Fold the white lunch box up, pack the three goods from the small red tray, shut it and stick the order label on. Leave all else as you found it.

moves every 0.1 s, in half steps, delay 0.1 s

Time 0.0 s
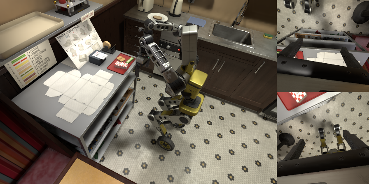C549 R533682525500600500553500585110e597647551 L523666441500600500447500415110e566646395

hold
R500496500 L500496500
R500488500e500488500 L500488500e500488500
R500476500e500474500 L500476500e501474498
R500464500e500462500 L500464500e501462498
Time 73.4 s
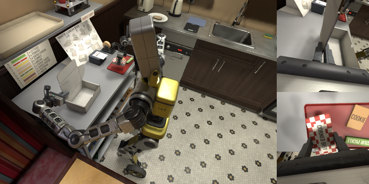C549 R474715518483598504521499598058e551655531 L401703419531541586594499467006e445687333

R420472394499506502500e384450492
R420474396499506502500e379454478
R420474396498506499500
R420472396
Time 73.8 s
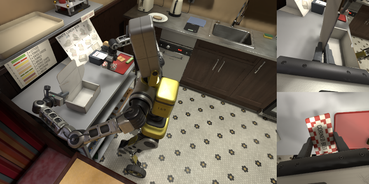C549 R457709495483598505526499597058e525645526 L401703419531541586594499467006e445687333

R420474394499504502500
R423476393499506502500
R435486386e401476426
R447496379e409482420
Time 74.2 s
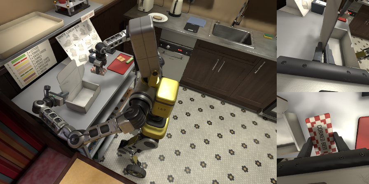C549 R440704472484599506529499596058e501639513 L401703419531541586594499467006e445687333

R452504376e417488414
R453506374e423498407
R455506375
R456508379
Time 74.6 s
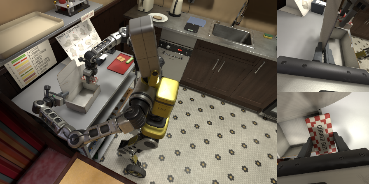C549 R429705445484599506529499596058e484639492 L401703419531541586594499467006e445687333

R458532401
R462562431
R476590466
R491600493
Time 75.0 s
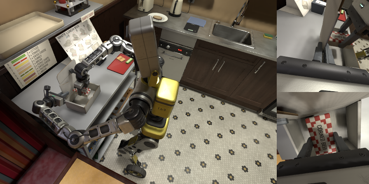C549 R421714425484599505529500596058e475647476 L401703419531541586594499467006e445687333

R499582504
R499556504501500502512
R499528502
R501510502500500500500
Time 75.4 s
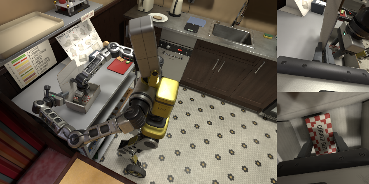C549 R421730425483598506529499596070e474654475 L401703419531541586594499467006e445687333

hold
hold
hold
R502448501
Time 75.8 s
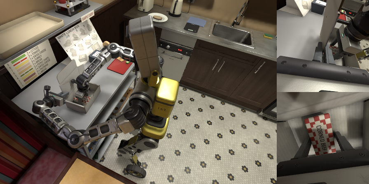C549 R421730425483598506529500596070e474654476 L401703419531541586594499467006e445687333

R505402505
R513396529
R525418557501500498500e530446554
R535438589499500496500e544456579
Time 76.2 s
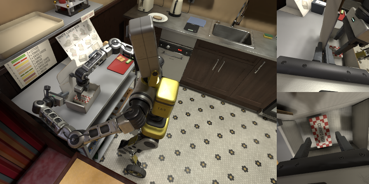C549 R422715428483598506529500596070e476646480 L401703419531541586594500466006e445687333

R541454610e558470596
R547460620499500496500e568480598
R547464620500500494500e575486592
R548480622498500491500e576500584
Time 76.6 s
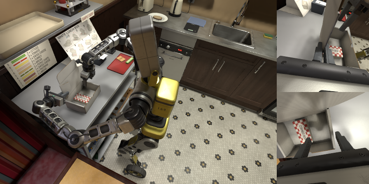C549 R432702453485599505529500596070e492638503 L401703419531541586594499466006e445687333

R552500623497504489496e576512576
R561512620496528491500e580514569
R572516610495552495496e591514566
R580518604497564497500
